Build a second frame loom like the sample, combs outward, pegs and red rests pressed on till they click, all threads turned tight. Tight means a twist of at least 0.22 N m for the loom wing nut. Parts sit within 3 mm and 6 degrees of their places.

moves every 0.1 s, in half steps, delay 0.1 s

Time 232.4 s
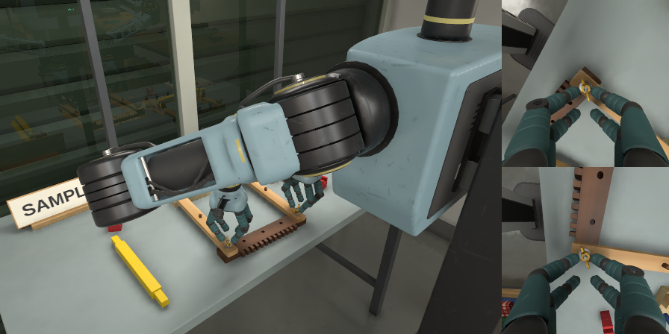C530 R536646454500600500429500570014t519485631i519515631m481515631r481484631e601567487 L489646423500600499402500522014t519515631i519485631m481485631r481515631e456570357

R515502478500640500500 L523500486500640500500
R509500476500648500500 L521498484500648500500e491474510
R502500474500650500500 L515500478500648500500e490472507
R493500475500650500500 L509500476500648500500t499500500e489470500
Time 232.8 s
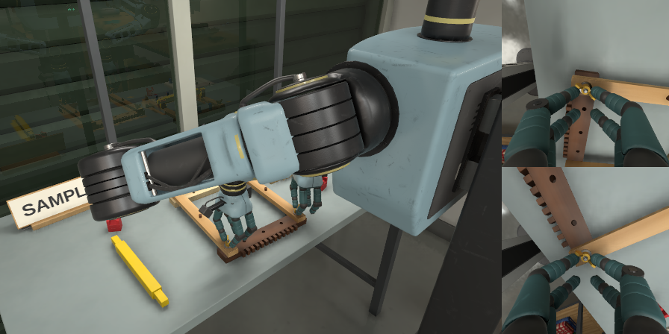C530 R538647451500600500492500600015t519484631i519515631m481515631r481484631e603572485 L492647421500600500441500580014t519515631i519485631m481485631r481515631e456568359

R489500476500650500500 L503500473499648499500e490472496
R485500481500648500500 L497500473499650499500e490472493
R481500482499648501500 L493500475499650499500i500501500e488470492
R478500488499648501500 L488500478500650500500e490470493
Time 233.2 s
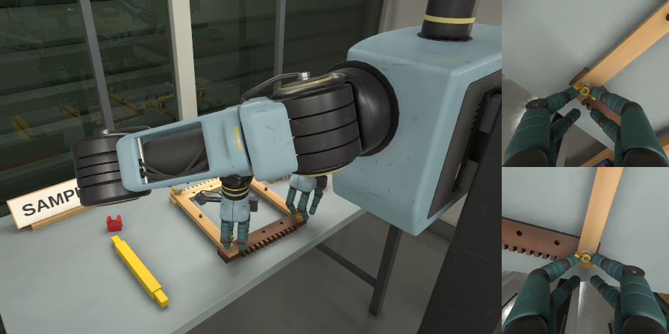C530 R536647447500600500572500570015t519484631i519516631m481515631r481484631e603579481 L493647417500600500524500597015t518515631i519484631m481485631r481515631e454563358

R477498493500650500500t500501500 L484500479500648500500e490468493
R477498498499650499500 L479500484500648500500
R476500502500650500500i500498500 L477500490499648499500
R479500508500648500500i500497499 L477498495499650499500
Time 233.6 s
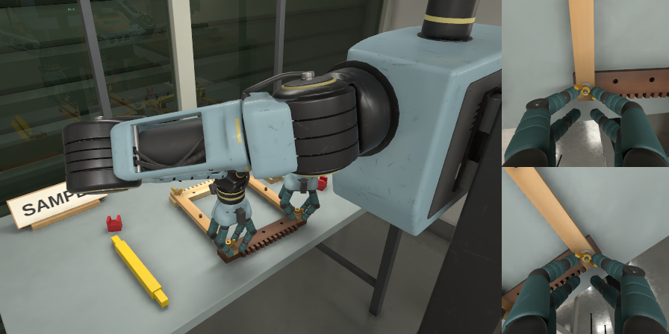C530 R532647446500600500599500490016t519485631i519517631m481515631r481484631e602586476 L490647414500600500590500544015t518515631i519485631m481485631r481515631e452558357

R481500512500648500500 L476498502500650500500
R487500518500648500500t500500499 L479498508500648500500
R491500519500640500500 L482500511500640500500e499476518
R496500516500600500500i500497499 L491500510500600500500t501500500
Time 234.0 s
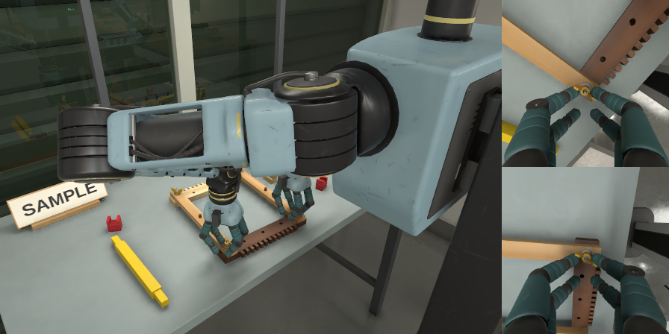C530 R528647448500600500547500412015t519485631i519516631m481515631r481484631e602593469 L485647414500600500586500450015t518515631i519484631m481485631r481515631e452553358

R500498508500554500500i500497499 L496498507500554500500i500502500
Ri500497499
hold
hold
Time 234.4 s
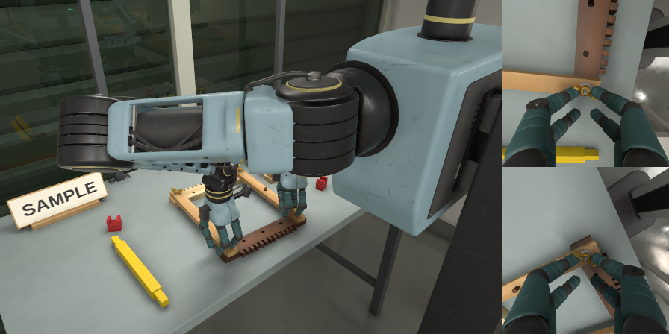C530 R528647450500600499515499401015t519484631i519515631m481515631r481484631e603595467 L484647415500600500565500424015t519516631i519484631m481485631r481515631e452551359

Rt500501500
R501496496501474501500 Lt499500500
R504492487501426501500t499502501
R506486481501382501500e493476526 L506496497500476500500
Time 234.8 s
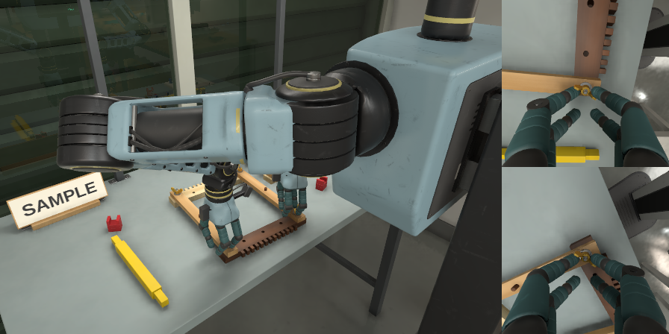C530 R528647450500600500522500402014t519484631i519515631m481515631r481484631e603594467 L484647415500600500565500424015t519516631i519485632m481485631r481515631e452551360

R513484480503360500500t500501500 L511492491500430500500i500502499
R518482481501352499500t501499500i500500501 L516486488500386500500t500499500
R525482485501352499500i500501501 L522484488500360500500i500501499
R526486489500350500500i500502501 L527482492500352500500i500499500
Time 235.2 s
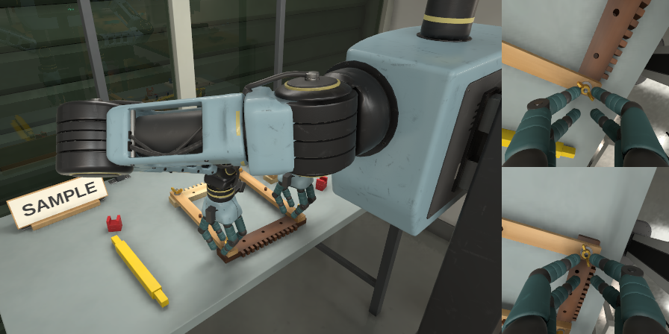C530 R530644447499600501585501448012t519485631i519514631m481515631r481484631e602590472 L486645414500600500591500458013t518515631i519486631m481485631r481515631e451552358

R528492496500350500500 L527484497500352500500e501516493
R526496502500350500500i500501500 L526486505500352500500e503514503
R524498509501350499500 L523492510500350500500
R523500513501350499500 L520496513500350500500
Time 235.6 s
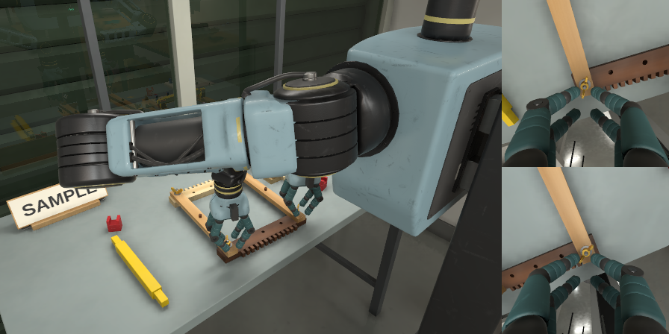C530 R535643446499600501590501543014t519485631i519515631m481515631r481484631e603581480 L490643414500600500586500552014t518515631i519485631m481485631r481515631e452556356

R521500516501350499500 L518498516500350500500
R515500519500350500500 L514498521500352500500
R511498521500350500500 L509498522500350500500
R505498524500350500500 L502500524500350500500e509524511
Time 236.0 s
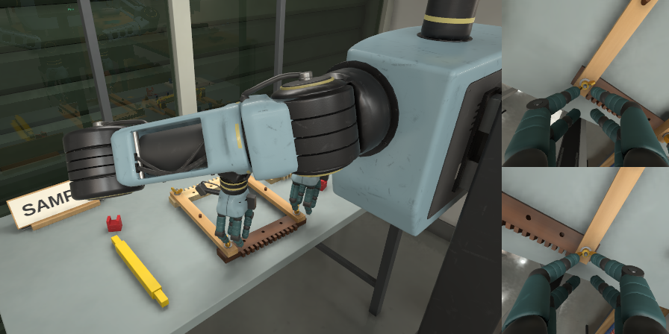C530 R537643449499600500534500594014t519485631i519515631m481515631r481484631e604575483 L493642417500600500525500597014t518515631i519485631m481485631r481515631e453560357

R500498524501350499500 L498500523500350500500e507520510
R494508522501350499500 L491500522500352500500
R488522519501350499500 L488498519500352500500
R488530513500376500500 L482508514500352500500
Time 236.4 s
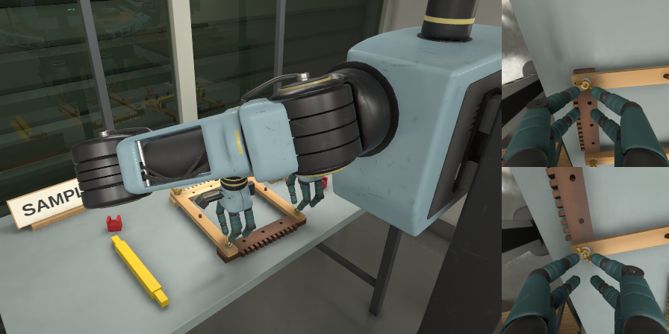C530 R537644453500600500449500586014t519485631i519515631m481515631r481484631e603569486 L492643421500600500442500581014t518515631i519485631m481485631r481515631e454564359

R492530509500424500500 L481522509500350500500
R497524503 L486528503500402500500
R501516499 L501522499500496500500
R501510499 L514510494500582500500e498488511
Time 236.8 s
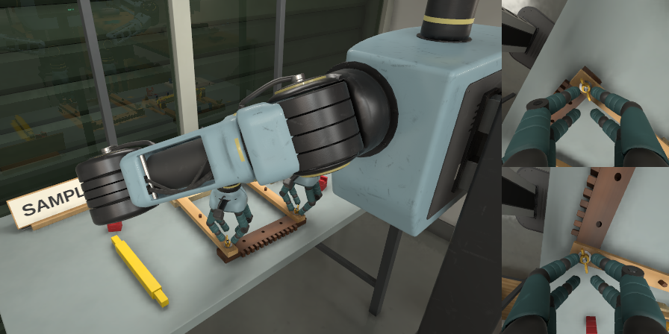C530 R535648455500600500417500556014t519485631i519515631m481515631r481484631e600568486 L489646423500600500403500524014t518515631i519485631m481485631r481515631e456569357

R503510500501500501500 L521504489500630500500e494478516
L519500485501646501500
Rt500499500 L518500481501648501500
L512498478500648500500
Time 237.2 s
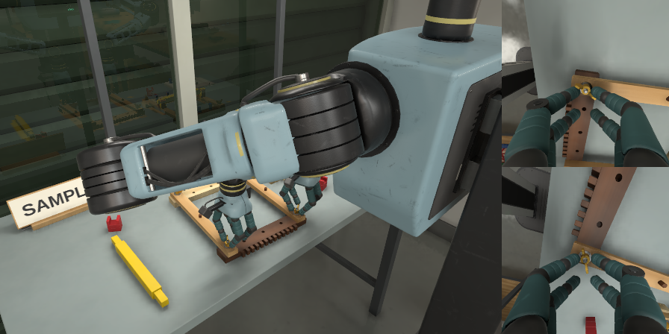C530 R535648455499600500417499555014t519485631i519515631m481515631r481484631e600568486 L492647421500600500449500586014t519515631i519485631m481485631r481515631e455566359

L507498477500648500500
L503500476500648500500e490468499
L499500475500648500500
L492498476500648500500
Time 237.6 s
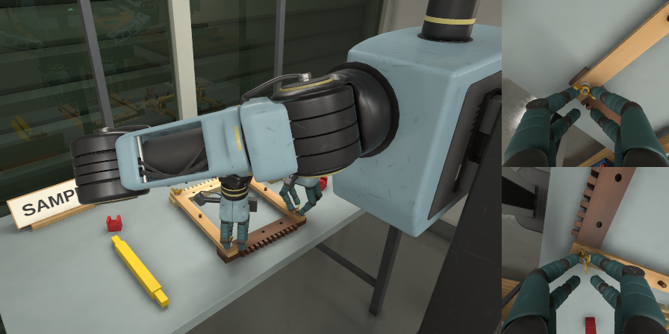C530 R535648455499600500417499555014t519485630i519515631m481515631r481484631e600568486 L492647417500600501522499597015t519515631i519484631m481485631r481515631e454563359

Rt499500502 L488498481500648500500
L484498485500638500500
Ri500501501 L484500491500620500500
Rt500499501 L486500495500602500500t499500499i500502500
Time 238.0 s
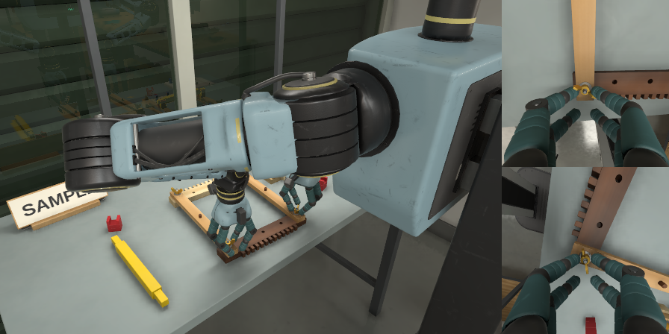C530 R535648454499600500417499555013t518486631i519515631m481515631r481484631e600568486 L490647414500600500587499549016t519516631i519483631m481485631r481515631e452558358

R501510501 L486500498500592500500e496478504
Rt500498501 L486500501500590500500i500503499
L487498502500590500500t498499500
Rt500498501 L490498502500574500500i500503499
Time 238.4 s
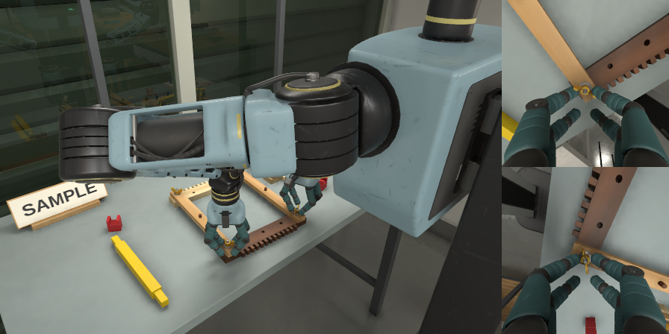C530 R535648454499600500417499555013t518486631i519515631m481515631r481484631e600568486 L488647414500600500600500496017t520516631i519483632m481485631r481515631e452554358

L494498500500548500500i500504499
Lt497498499
Rt500498501 Li500505499
hold
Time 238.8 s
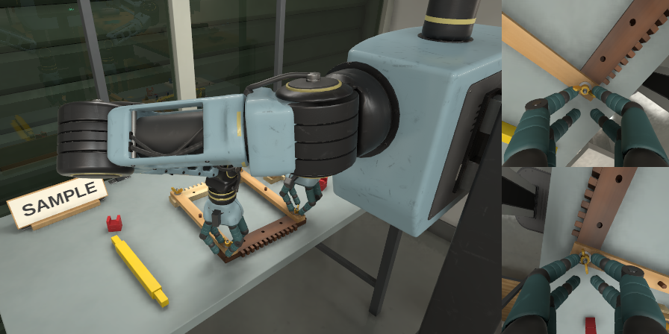C530 R535648454499600499417500555013t518485631i519515631m481515631r481484631e600568486 L486647414501600500595499470018t519517631i519483632m481485631r481515631e451553358

Lt497497499i500506498
Rt501497501 L503500500500496500500
L507500498500468500500i500506498
R503508500 L513498498500434500500i500506498
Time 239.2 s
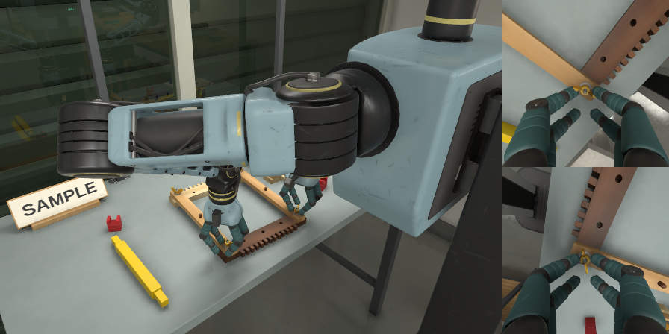C530 R535648455499600500417499555013t518485631i519515631m481515631r481484631e600568486 L486647414501600500596500472017t519517631i519483631m481485631r481515631e452553358

R501500499 L517498499500410500500t498496499i500506498
R503494497501510499500i500502501 L518500501500404500500i500506498
R507492493501550499500 L513506501500430500500t499497500
R512492487500596500500i500501500 L510512498t501500500i500503499
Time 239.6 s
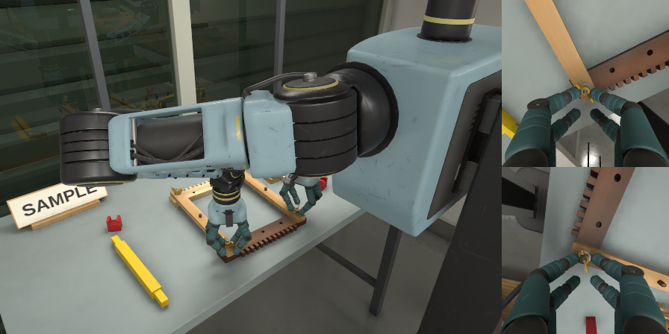C530 R535648455500600500418500558016t519483632i519516632m481515631r481484631e600568486 L489647414500600500598500522010t517513630i519487630m481485631r481515631e452555357

R516494482500632500500t500501500i500500499 L506512497500488500500t501502501i500502500
R515498478500646500500t499502499i500499499 L503512497i500501500
R510500477500648500500 L501508499t501502501i500501500
R503502476499648501500 Lt502503501
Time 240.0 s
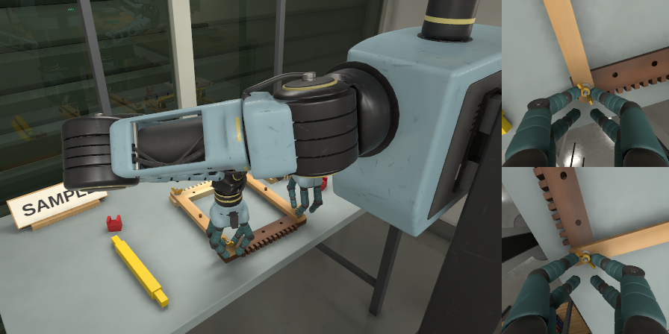C530 R537647452500600500478500598016t519484631i519516631m481515631r481484631e603572485 L489648414500600501595499532010t517513631i519487630m481485631r481515631e452557357

R496502475499650501500t500501500 Li500500501
R492500476499650501500i500499500
R486500479499650499500 Lt501503501i500499501
R482500484499650499500 Lt501503501
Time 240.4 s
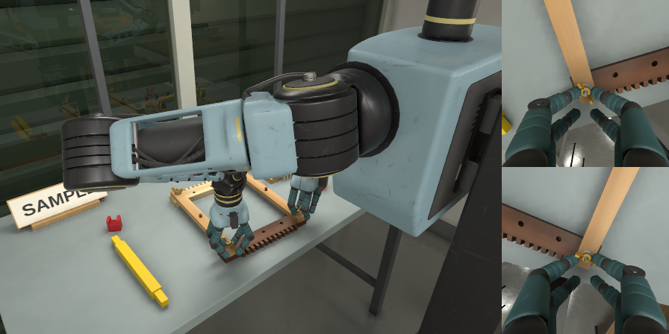C530 R536647447499600500569500572016t518484631i519517631m481515631r481484631e604580480 L489648414500600501595499532011t519514631i519487630m481485631r481515631e452557357

R478500488500650500500i500498500 Lt501503501i500498501
R478500494500646500500 Li500497501
R480500498499630501500
R483500501499610501500t501502499i500497499 Lt500502501i500497501
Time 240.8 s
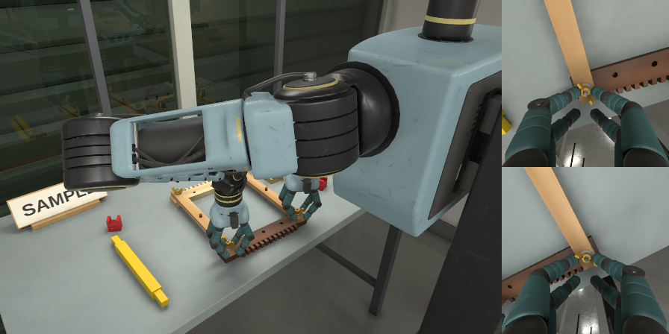C530 R533647446500600500600500505017t518484632i519517632m481515631r481484631e603585477 L489648414500600501595500532013t519516631i519487630m481485631r481515631e452557357

R485500502499596501500i500496499 Lt499499500i500496502
R486500503500590500500
R487500505500590500500t502502499 Li500495502
R489500506500584500500i500495499
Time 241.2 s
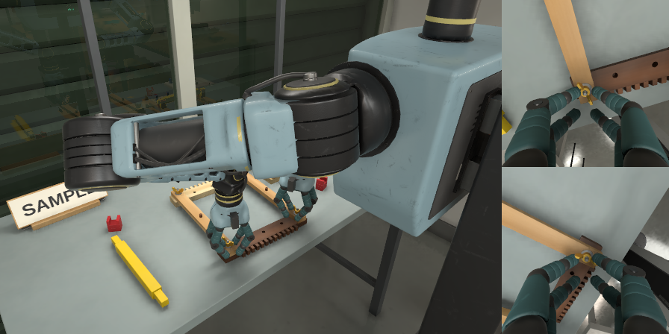C530 R530647447500600500586500449017t518484631i519517632m481515631r481484631e602589473 L490648414500600501595500532013t519516632i519487630m481485631r481515631e452557357

R492500503500560500500i500495498 Li500495503
Rt502503499i500494498 Li500495503
R497500500501512501500 Li500494503
Rt502504499i500493498
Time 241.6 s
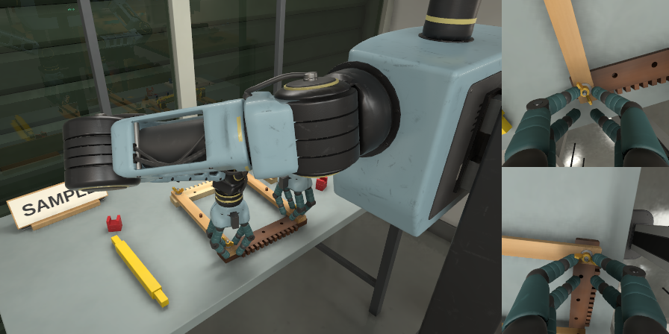C530 R529647448500600500566500425018t518483631i519517632m481515631r481484631e602592470 L490648414500600501595500532014t519516631i519486630m481485631r481515631e452557357

Li500494503
hold
R500500497499482501500t502505499i500492498 Li500493503
R504500493500444500500
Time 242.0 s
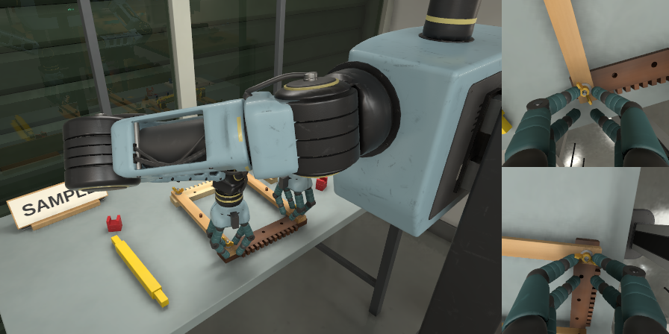C530 R529647448500600501566500425018t518483631i519517632m481515631r481484631e602592470 L490648414500600501595500532014t519516631i519486630m481485631r481515631e452557357

R508500491500424500500t502497499i500499498m500507500r500494500 L499504499t500506500i500485503m500493500r500507500
R508500491500432500500t501495499i500501498 L499496499i500483503e499490504
R505492494500456500500t500494499i500502498 L499484499i500482503
R503478497t499496501i500504500 L500468500i500493500
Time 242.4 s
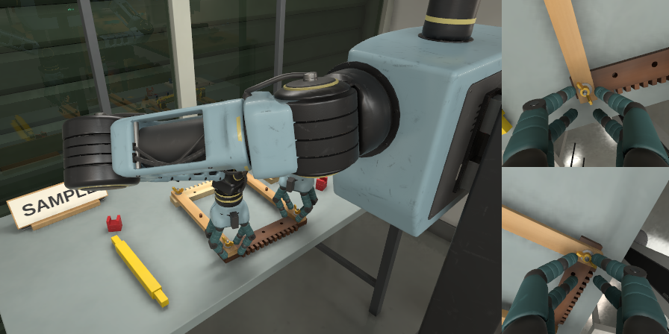C530 R530647447500600500589500454019t520481630i519517630m481520632r481480631e602590473 L489648414500600500595500531029t519521632i519475633m481480631r481521631e452557358

R504464498t499500501i500503501m500499500r500501500 L504454501500508500500t500499499i500506498m500501500r500499500
R504458498r500501500 L505448507500520500500i500509498
R513462507500498500500 L505446518499542501500t500499500
R528472520500496500500 L504446531500566500500
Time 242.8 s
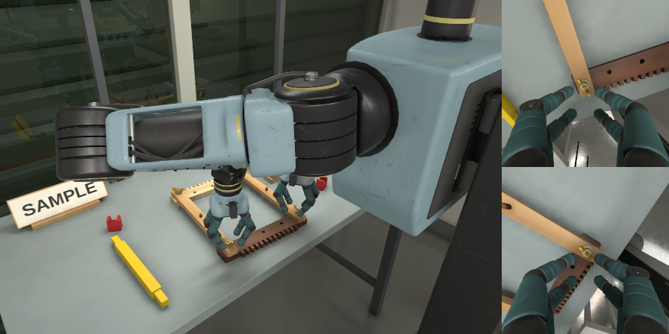C530 R531641446500600500592500460024t519480631i519520631m481521632r481480631e602588474 L489641415500600501597500525027t519520631i519477632m481480631r481521631e451553357

R551482542500490500500 L506454535500574500500
R581492563500486500500 L506466532500566500500
R604498582500480500500 L505478521500544500500i500501500
R619500592500474500500 L505488510500524500500
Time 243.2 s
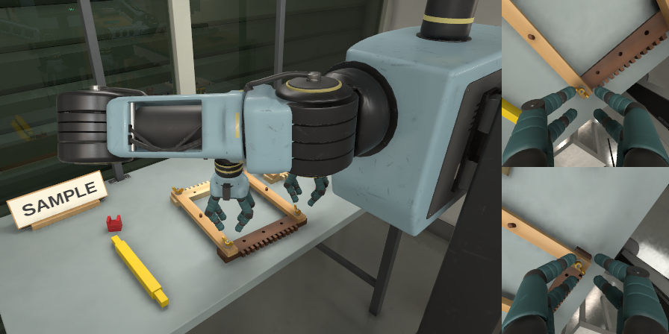C530 R540638454499600500594501465024t519480631i519520631m481520632r481480631e610584478 L490633420500600500599500486025t519520631i519479631m481480631r481520631e451549360

R626500596500468500500
R627500598501462499500 L501500499
R626498599501458499500
R626500599501454499500
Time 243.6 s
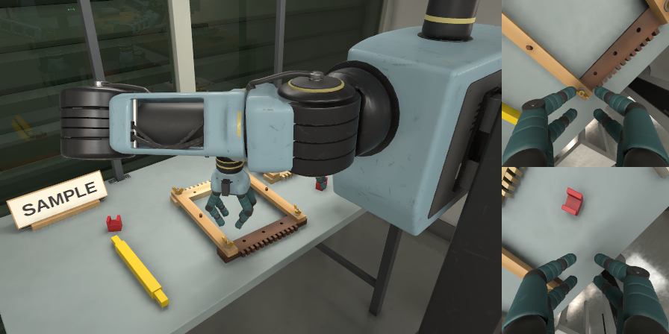C530 R563638473499600500599501487024t519480631i519520631m481520632r481480631e638567480 L490632421501600500598499479024t519520631i519480631m481480631r481520631e452548362

R628500601501454499500
R628500601501452499500
R628498601501454499500
R626500599501456499500
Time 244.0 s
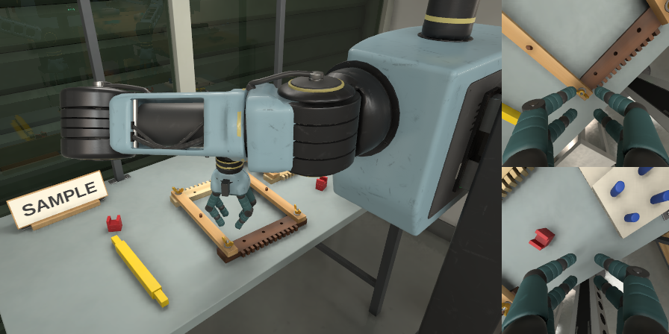C530 R582639488499600500599501511024t519480631i519520631m481520632r481480631e650555476 L490632421501600500598499479024t519520631i519480631m481480631r481520631e452548362

R626498599501460499500
R626500599501464499500
R620500594501470499500
R609500586503478500500
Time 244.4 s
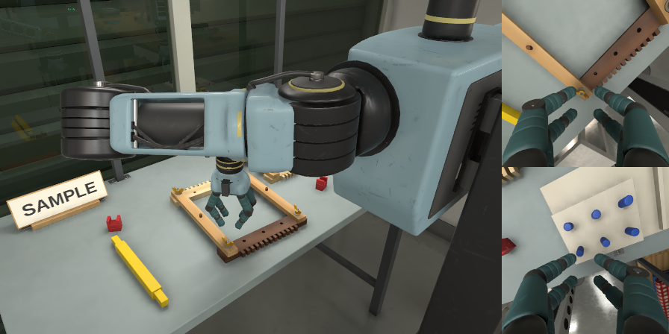C530 R606639508499600499594501535024t519480631i519520631m481520632r481480631e659543470 L490632421501600500598500479024t519520631i519480631m481480631r481520631e452548362

R585504567503484500500
R559512543501490499500
R532516521
R515512508501496499500
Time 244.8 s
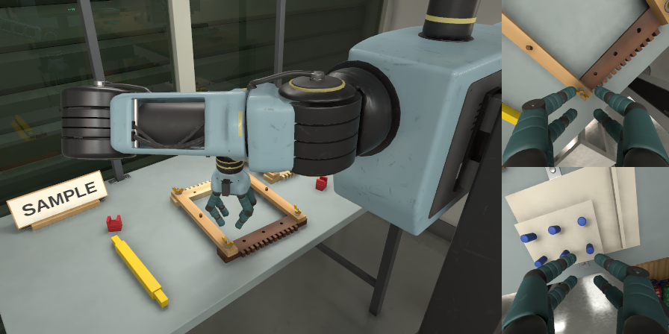C530 R617640517499600500591501542024t519480631i519520631m481520632r481480631e659541469 L490632421500600500598500479024t519520631i519480631m481480631r481520631e452548362

hold
hold
hold
hold
hold
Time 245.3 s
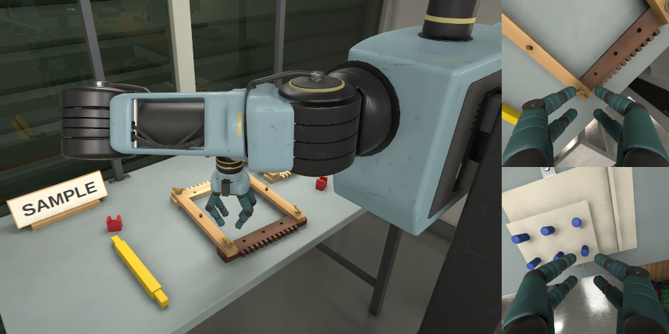C530 R618641518500600500590500543024t519480631i519520631m481520632r481480631e659542470 L490632421500600500598500479024t519520631i519480631m481480631r481520631e452548362

R497498497 L498500496
R496498496
hold
hold
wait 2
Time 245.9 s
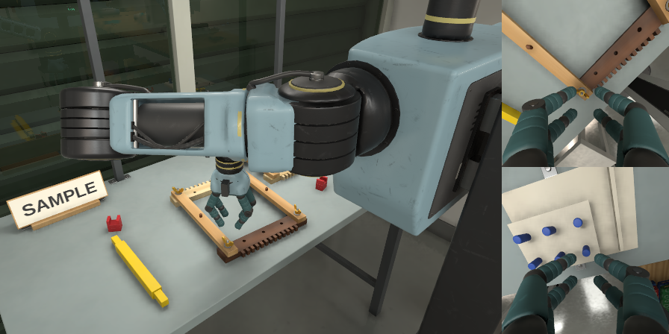C530 R618641518500600500590500543024t519480631i519520631m481520632r481480631e659542470 L490633421500600500598500479024t519520631i519480631m481480631r481520631e452548361

R503508497
R504518496499502499500
R504530496
R501536496
R500536497
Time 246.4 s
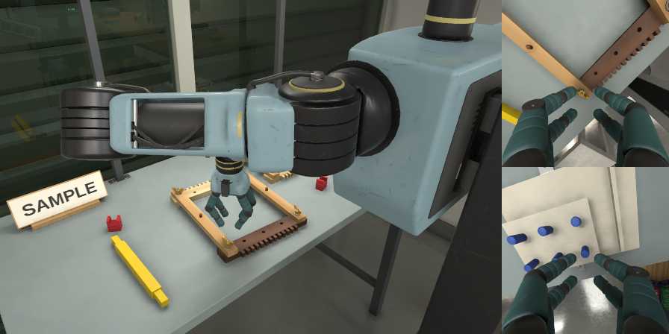C530 R618644518500600500591500542024t519480631i519520631m481520632r481480631e658544470 L490633421500600500598500479024t519520631i519480631m481480631r481520631e452548361

R500532497
R500520497
hold
hold
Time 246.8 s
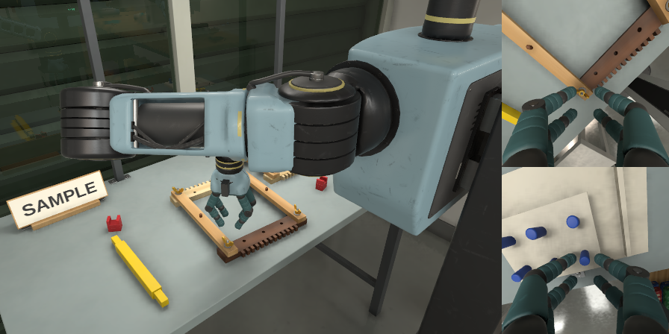C530 R619650518500600499591500542024t519480631i519520631m481520632r481480631e657547472 L490633421500600500598500479024t519520631i519480631m481480631r481520631e452548361

Rt500505500i500496501m500494500r500506500
hold
R500498497t500506500i500495500m500494500r500506500
Rt500506500i500494500m500494500r500506500
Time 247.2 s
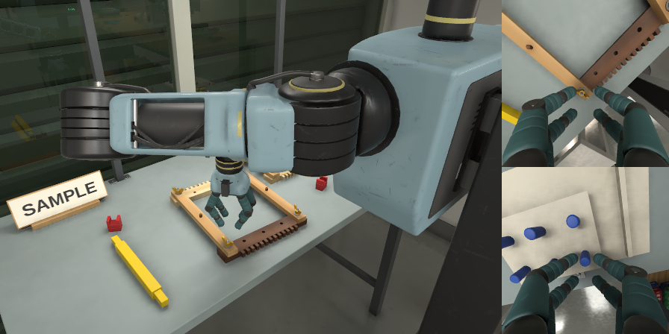C530 R618650517500600500591500542018t519484631i519518631m481516632r481483631e657547472 L490633421500600500598500479024t519520631i519480631m481480631r481520631e452548361

Rt500505500i500494500m500494500r500506500
Ri500497500m500494500r500506500
Rt500500499i500500499m500494499r500506499
Rm500494500r500506500
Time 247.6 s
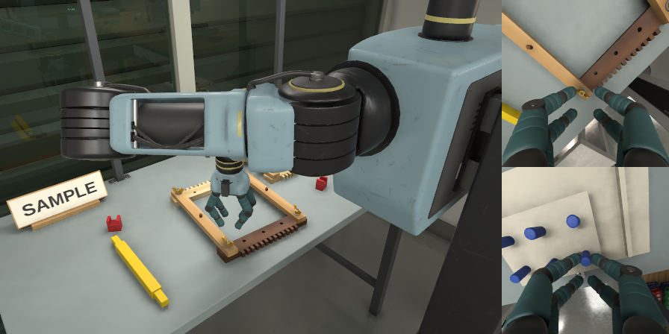C530 R618650517500600500591500542011t519488632i519515632m481510632r481490631e657547472 L490633421500600500598500479024t519520631i519480631m481480631r481520631e452548361

Rt500505498i500492497m500496498r500504498
Rt500508498i500487496m500493496r500507496
hold
Ri500489497
